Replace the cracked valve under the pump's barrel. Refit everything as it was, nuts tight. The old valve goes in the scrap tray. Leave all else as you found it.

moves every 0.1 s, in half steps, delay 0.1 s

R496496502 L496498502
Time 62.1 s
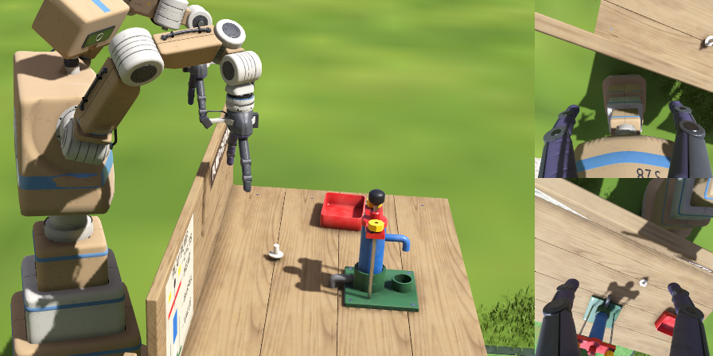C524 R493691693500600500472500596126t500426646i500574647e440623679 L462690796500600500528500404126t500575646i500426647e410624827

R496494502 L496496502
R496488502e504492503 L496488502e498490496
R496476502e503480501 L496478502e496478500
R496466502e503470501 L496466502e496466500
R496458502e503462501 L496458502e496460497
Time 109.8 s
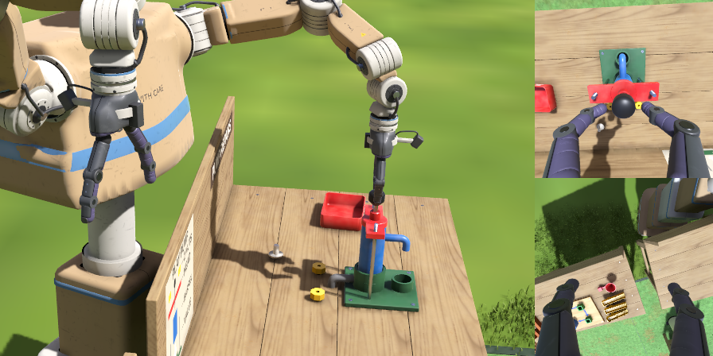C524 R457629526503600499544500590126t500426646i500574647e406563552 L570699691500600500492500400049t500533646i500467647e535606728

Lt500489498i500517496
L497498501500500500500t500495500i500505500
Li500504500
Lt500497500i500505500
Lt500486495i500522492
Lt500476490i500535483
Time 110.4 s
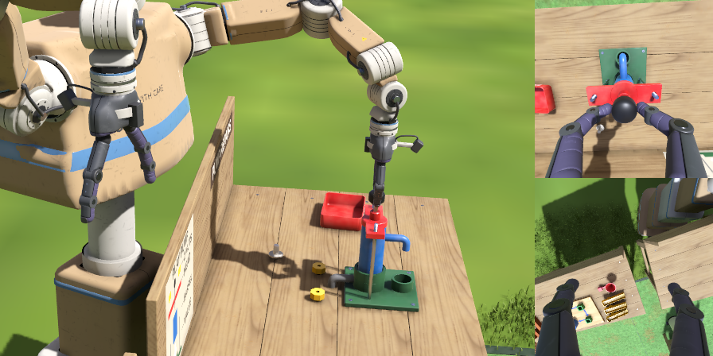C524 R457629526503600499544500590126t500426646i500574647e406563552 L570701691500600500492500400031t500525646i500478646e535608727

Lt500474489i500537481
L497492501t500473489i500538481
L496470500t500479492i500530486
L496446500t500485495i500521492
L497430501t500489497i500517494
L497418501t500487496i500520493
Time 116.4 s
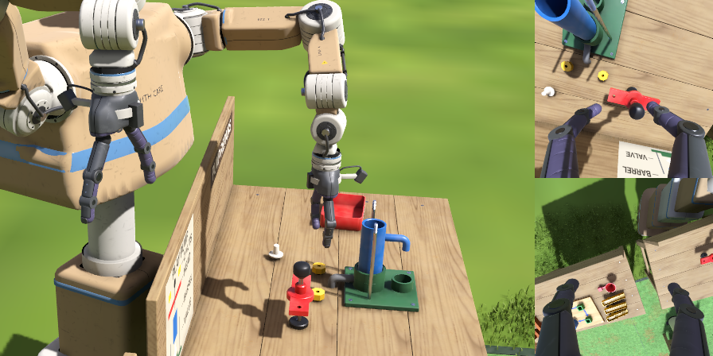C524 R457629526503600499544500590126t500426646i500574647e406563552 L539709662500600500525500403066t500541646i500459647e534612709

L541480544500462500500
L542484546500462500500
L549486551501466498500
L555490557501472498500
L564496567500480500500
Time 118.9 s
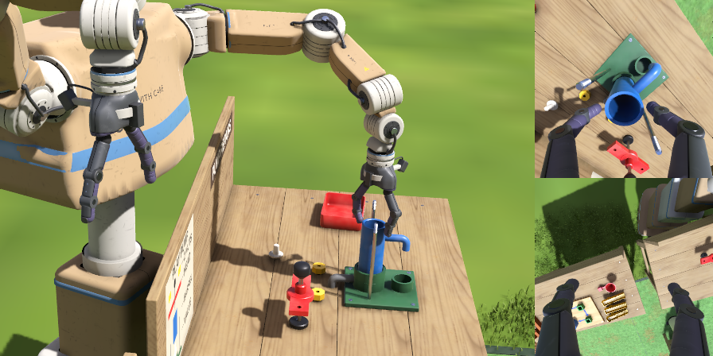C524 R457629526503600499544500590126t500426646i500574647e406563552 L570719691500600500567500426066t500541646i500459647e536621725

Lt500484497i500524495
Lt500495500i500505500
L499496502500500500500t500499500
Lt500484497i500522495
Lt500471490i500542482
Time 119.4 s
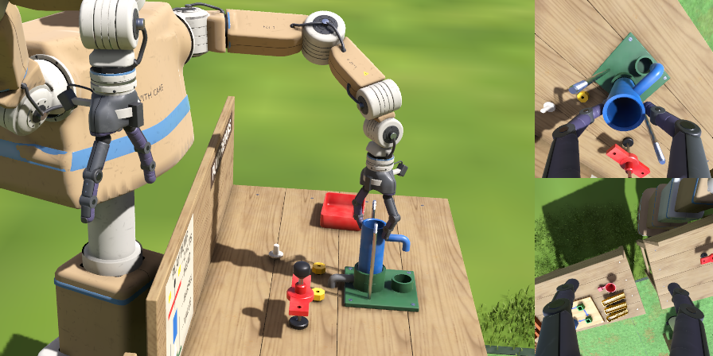C524 R457629526503600499544500590126t500426646i500574647e405563552 L570721691500600500567500426052t500535646i500466647e536622724

Lt500463485i500551473
Lt500467488i500546478
Lt500469489i500544481
Lt500472491i500541483
Lt500474492i500538485
L497494503t500475493i500536487
Lt500476493i500535487
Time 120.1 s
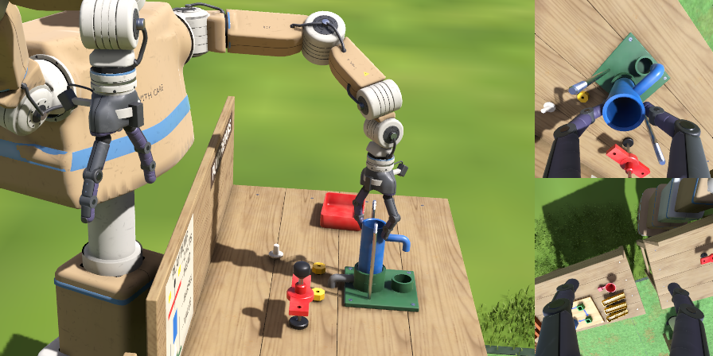C524 R457629526503600499544500590126t500426646i500574647e405563552 L570721691500600500567500426048t500533645i500468646e536622724

hold
Lt500477493i500534488
hold
L497484501
L497464501
L497440501
L496424500
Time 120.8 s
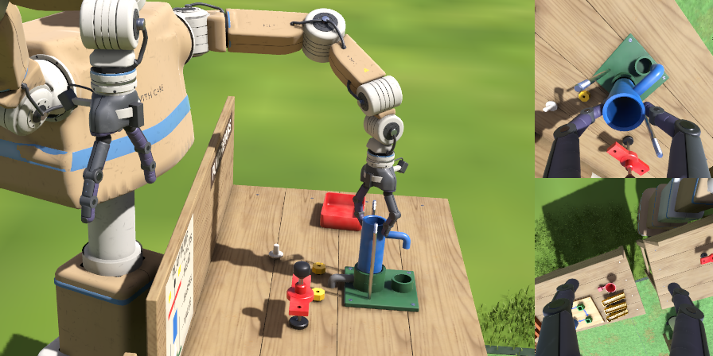C524 R457629526503600499544500590126t500426646i500574647e405563552 L570718691500600500567500426048t500533645i500468646e536620725

L478426502
L447442503
L417468505
L399486506
L393504506e493498534
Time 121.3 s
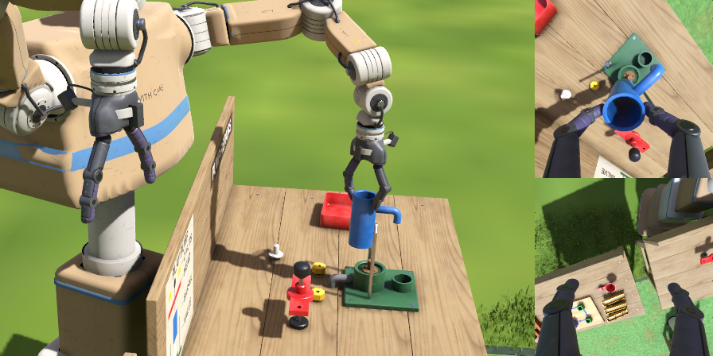C524 R457629526503600499544500590126t500426646i500574647e405563552 L561703692501600500567500426048t500533645i500468646e535610734

L395516507
L397534506
L405550502
L416564502
L426576504
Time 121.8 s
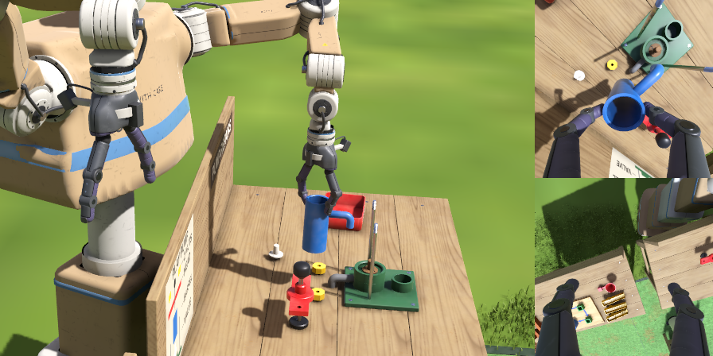C524 R457629526503600499544500590126t500426646i500574647e406563552 L535710693501600500567500426048t500533645i500468646e534614739

L435576501
L445570503
L461548502
L480522503e499514485
L493502502e501496492
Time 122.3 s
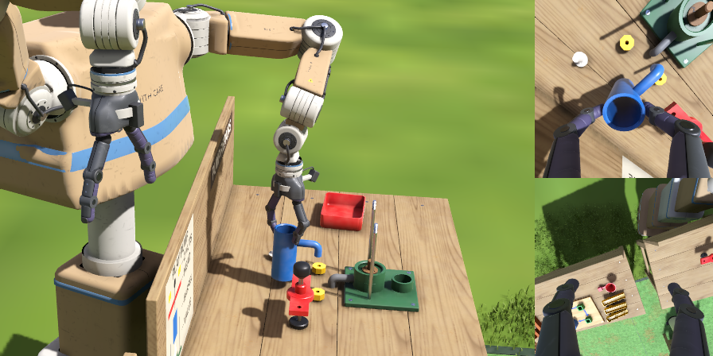C524 R457629526503600499544500590126t500426646i500574647e406563552 L520728693500600500567500426048t500533645i500468646e535627734

Le500498500
hold
hold
hold
hold
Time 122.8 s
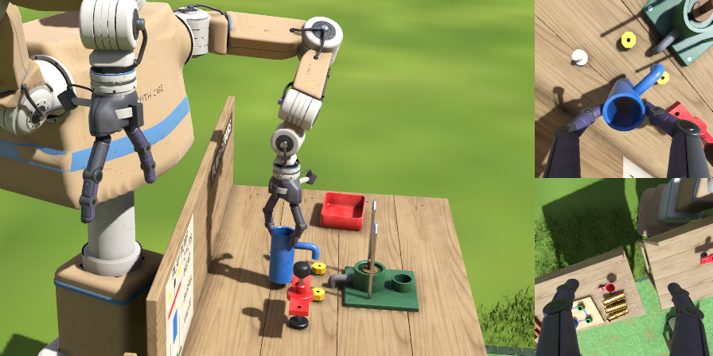C524 R457629526503600499544500590126t500426646i500574647e406563552 L519729693500600500567500426048t500533645i500468646e535627734

hold
L500498500
hold
L500498500
hold
hold
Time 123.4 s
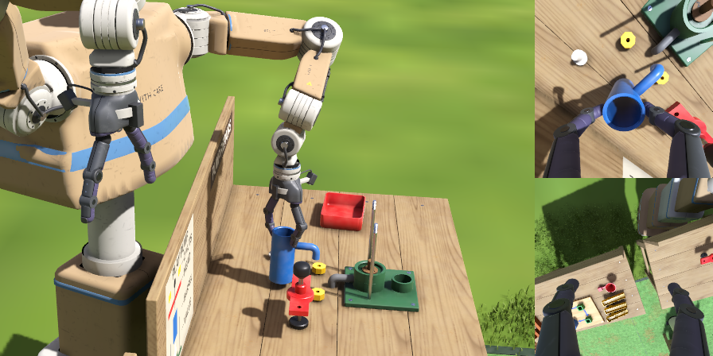C524 R457629526503600499544500590126t500426646i500574647e406563552 L520729693500600500567500426048t500533645i500468646e535627734

L496508499501500496500
L494518498504500495500
L494522498
L496518500t500482496i500527492
L497510501t500494499i500509498
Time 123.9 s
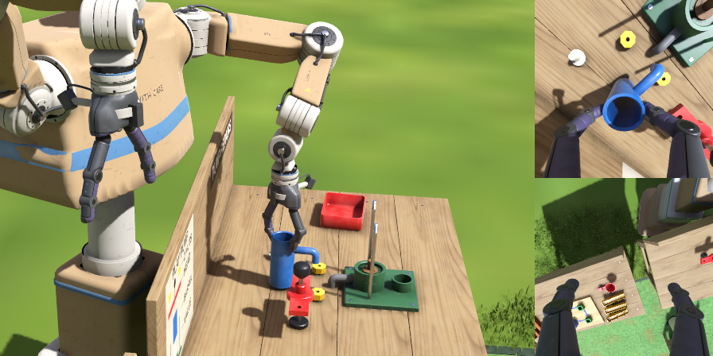C524 R457629526503600499544500590126t500426646i500574647e406563552 L519732692502600502567500426048t500533645i500468646e535630731

Lt500501500i500499500
Lt500503500i500497500
Lt500505500i500496500
Lt500509500i500491500
Lt500507500
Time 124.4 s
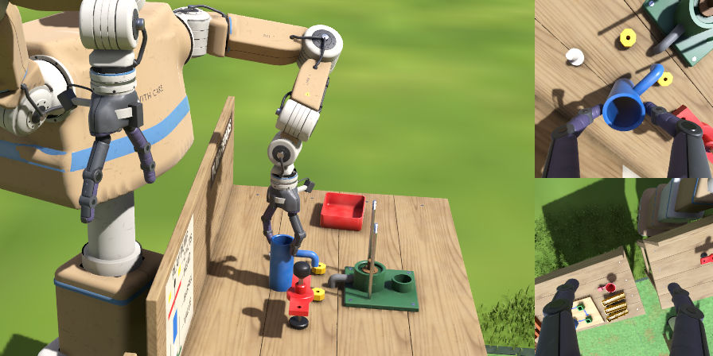C524 R457629526503600499544500590126t500426646i500574647e406563552 L519734692502600502567500426056t500537646i500465646e535631730

Lt500504500i500494500
Li500498500
hold
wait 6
L499466502
L506436502500498500500t500494500i500506500
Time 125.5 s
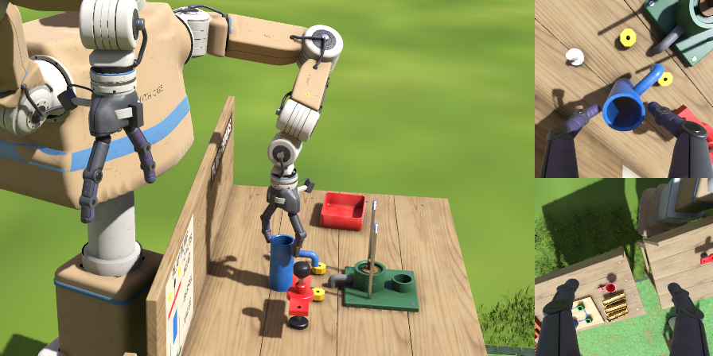C524 R457629526503600499544500590126t500426646i500574647e406563552 L519734692502600502567500426068t500543646i500458646e535631730

L533434502500490500500t500488500i500512500
L565454503499480502500t500488500i500512500
L591474503497474501500t500488500i500512500
L602486503497472501500t500490500i500511500e498482512
L604496503497480501500t500491498i500513497
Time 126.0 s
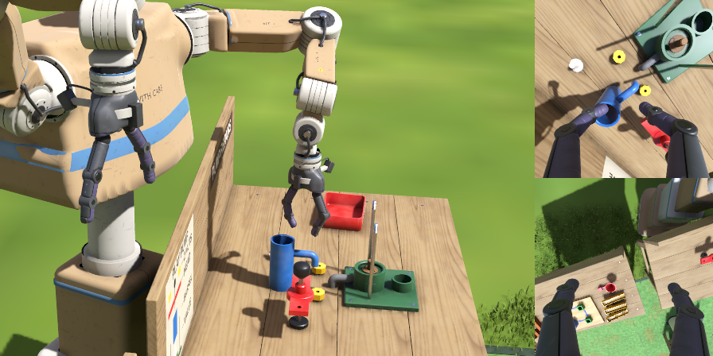C524 R457629526503600499544500590126t500426646i500574647e406563552 L533722692501600501577500436041t500528646i500471646e535622736

L605500500t500497500i500503500
L601504498500498500500t500493498i500511497
L598508495t500481494i500526490
L589518496t500496500i500506499
L574530498t500506502i500492503
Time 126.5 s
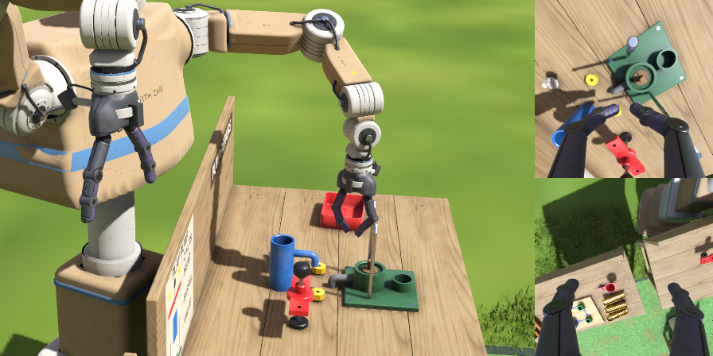C524 R457629526503600499544500590126t500426646i500574647e406563552 L560723692499600500581501442004t500512642i500492641e536622731

L549544500t500512504
L528550500t500507502
L510534502
L501512503
hold
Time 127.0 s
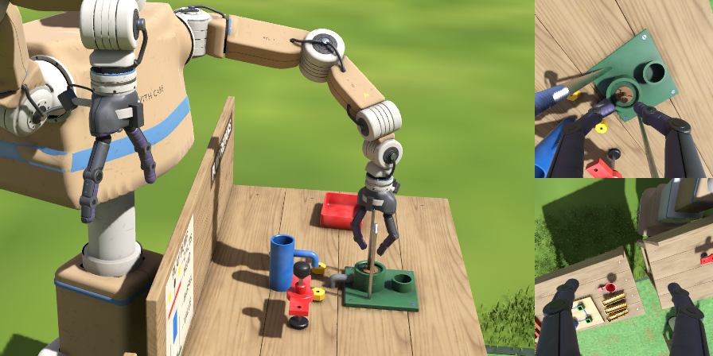C524 R457629526503600499544500590126t500426646i500574647e406563552 L570733691499600500581501442027t500522646i500479646e536631720

hold
hold
hold
L497518501
L497540501
L497546503
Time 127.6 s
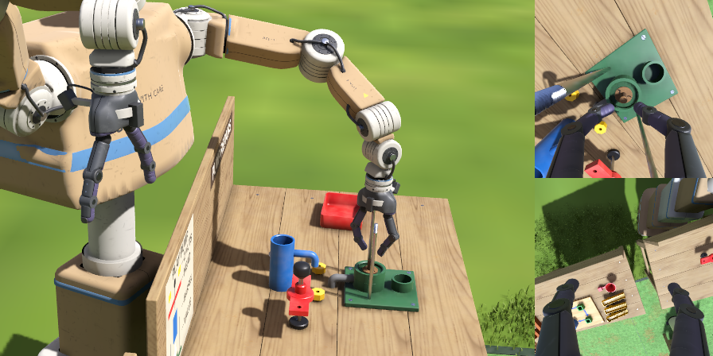C524 R457629526503600499544500590126t500426646i500574647e406563552 L570734691500600500581500442028t500522646i500478646e535632720

L497534501t500494500i500505500
L497516501t500498500i500501500
L497504501t500496499i500506499
Lt500495500i500504500
Lt500496500
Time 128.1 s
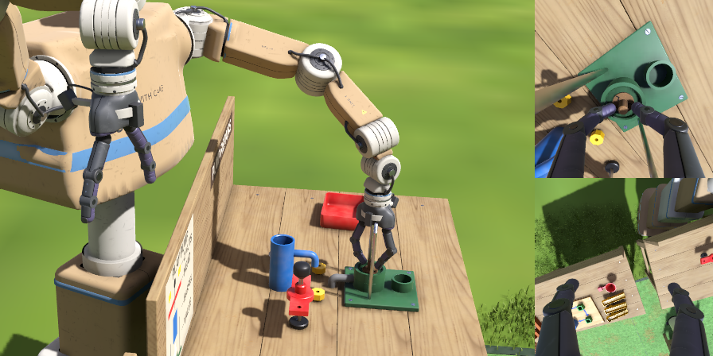C524 R457629526503600499544500590126t500426646i500574647e406563552 L570742691500600500581500442022t500519646i500481646e534638716

Lt500497501i500503501
Lt500496500i500504500
Li500504500
Li500504499
Lt500495498i500509497
Lt500491496i500514494
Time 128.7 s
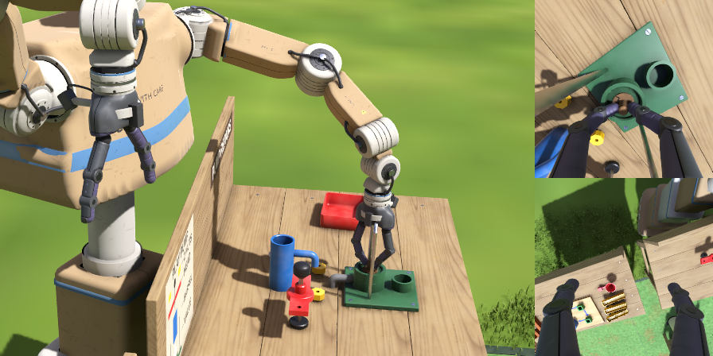C524 R457629526503600499544500590126t500426646i500574647e406563552 L570742691500600500581500442011t500513646i500486647e534638717

Li500514494
L495496502t500490496i500514494
hold
hold
hold
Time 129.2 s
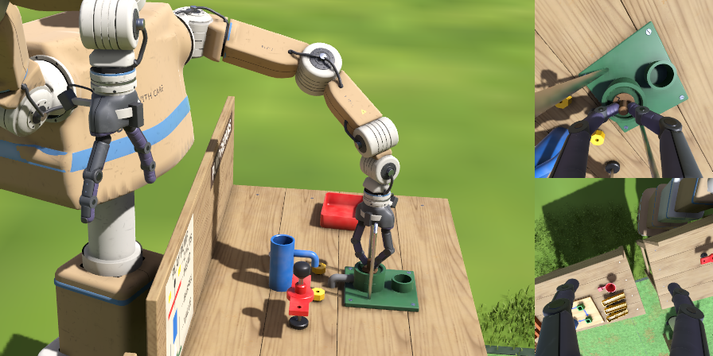C524 R457629526503600499544500590126t500426646i500574647e406563552 L570742691500600500581500442009t500512646i500487646e534638717

L497472501
L497444501
L495420502
L488416508
L461434524
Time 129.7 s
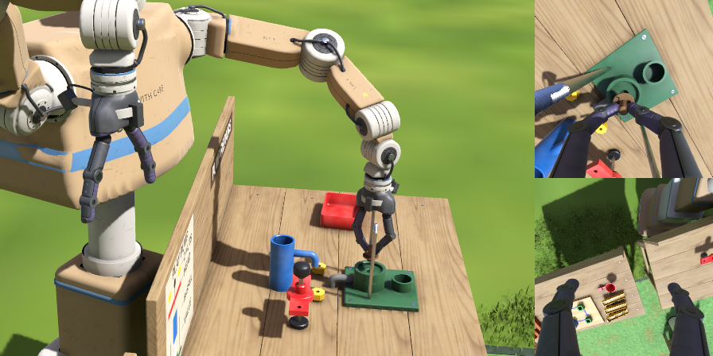C524 R457629526503600499544500590126t500426646i500574647e406563552 L569731691500600500581500442009t500512646i500487646e536631721

L434462543503500499500
L421488560
L423500571503500499500
L446506586503500499500
L471508598503500499500
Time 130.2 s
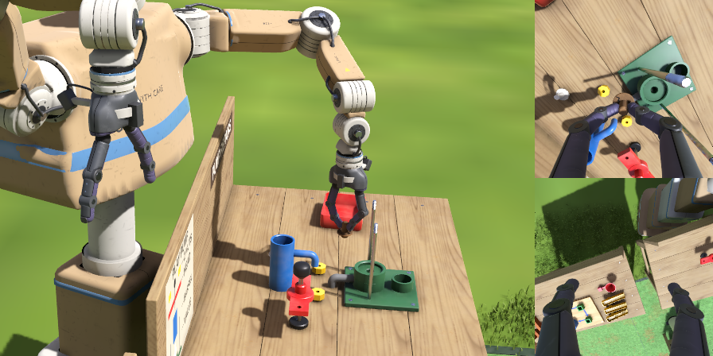C524 R457629526503600499544500590126t500426646i500574647e406563552 L554725705502600502581499442009t500512646i500487646e534623741

L494508605
L505508609504500501500
L512508609504500500500
L514508604e467514554
L513508606503500497500
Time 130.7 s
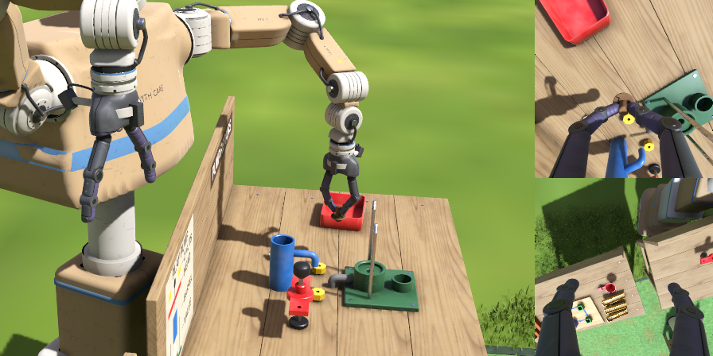C524 R457629527503600499544500590126t500426646i500574647e406563552 L554727732503600504581500442009t500512646i500487646e526624760

L513506606503500497500
L513506606503500497500
L513506606503500497500
L513506606503500497500
L513506606503500497500
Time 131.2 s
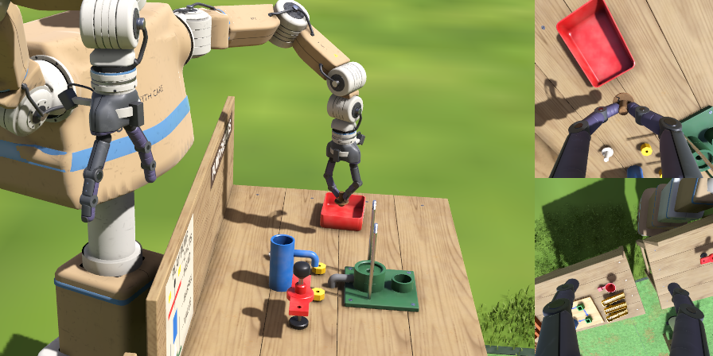C524 R457629527503600499544500590126t500426646i500574647e406563552 L558730759505600506581500442009t500512646i500487646e517626772

L513506606503500497500
L512508597503500497500
L507522571
L504534536503500499500
L500524511
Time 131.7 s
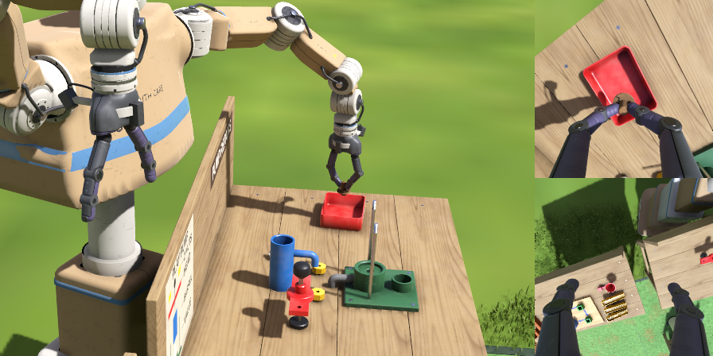C524 R457629527503600499544500590126t500426646i500574647e406563552 L561735782506600508581500441009t500512646i500487646e514628774

hold
L496498499
L496496499501500498500
hold
hold
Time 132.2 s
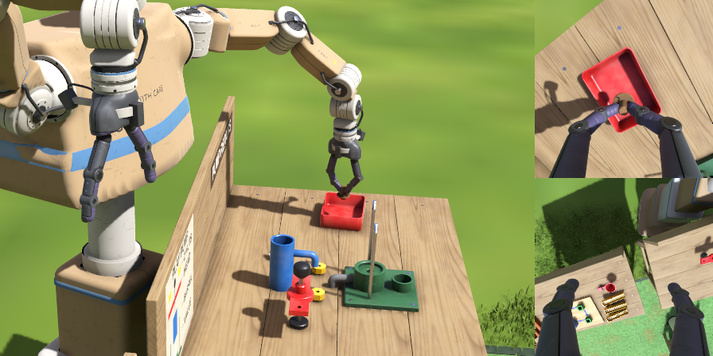C524 R457629527503600499544500590126t500426646i500574647e406563552 L561737783506599509581500441009t500512646i500487646e515630773

hold
hold
L497496497
L498496495
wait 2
L498496499
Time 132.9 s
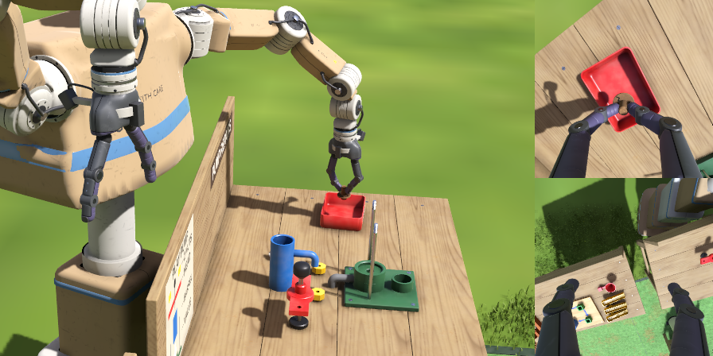C524 R457629527503600499544500590126t500426646i500574647e406563552 L562737782506599509581500441009t500512646i500487646e515630773

hold
L497510503
L498534510
L498550512
L498552506
L497542501
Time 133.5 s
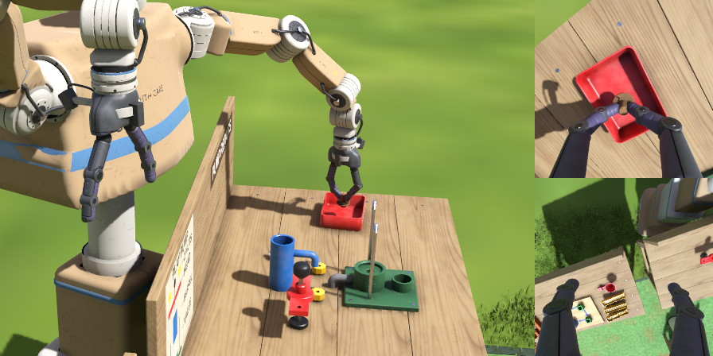C524 R457629527503600499544500590126t500426646i500574647e406563552 L562745784506599509581500441009t500512646i500487646e517635770

L498530499
L496516499t500495498i500507497
Lt500501500i500501500
L498496499t500502500i500498500
Lt500504500i500496500
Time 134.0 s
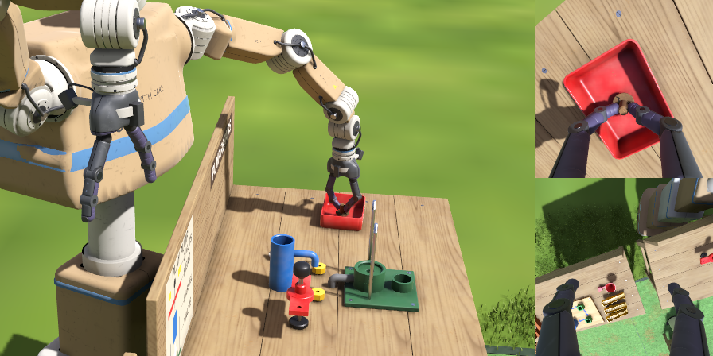C524 R457629527503600499544500590126t500426646i500574647e406563552 L562751784506599508581500441011t500514646i500486646e519641766

L498496499t500508500i500492500
Lt500508500
Lt500505500
Li500498500
hold
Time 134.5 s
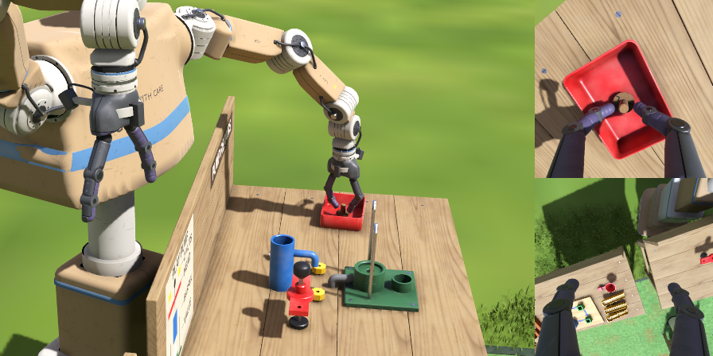C524 R457629527503600499544500590126t500426646i500574647e406563552 L562751784506599509581500441027t500522646i500479647e519641766

hold
L493466495
L487440484
L467444457497500501500
L447464432
L435478417497500503500
